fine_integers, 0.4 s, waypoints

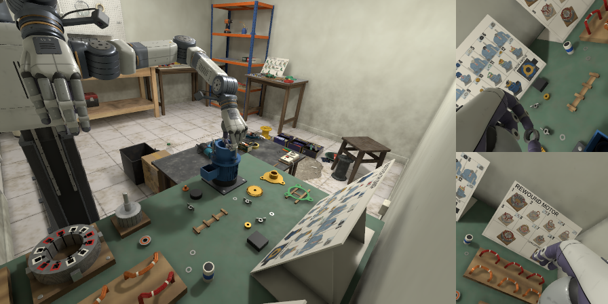R 440 115 387, 0 1 -100, 100 0 0, 96, tips 15 -12 123, 21 106 124, 4 106 125, -13 107 122, -28 104 102. L 400 523 193, 0 0 -100, -97 23 0, 6, tips 18 -32 106, 18 -61 108, 6 -45 64, -10 -42 57, -22 -41 53. Base. Camera 920 115 537, -69 54 -48, 59 81 6
43974,11529,38680,-22178,-22228,-88,9600,1497,-1205,12306,2111,10566,12423,395,10635,12532,-1255,10671,12162,-2814,10438,10221,40034,52332,19344,-19408,24648,9,632,1835,-3157,10599,1800,-6127,10803,646,-4453,6399,-999,-4156,5749,-2158,-4087,5253,0,0,0

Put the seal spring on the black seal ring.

43973,11517,38713,-22189,-22232,-91,9600,1492,-1200,12307,2112,10562,12425,393,10631,12533,-1256,10666,12164,-2815,10434,10224,34415,55546,19355,-19884,24332,111,226,1766,-3342,10502,1812,-5712,10608,647,-4461,6400,-1049,-4114,5803,-2119,-4085,5250,18,2,-3
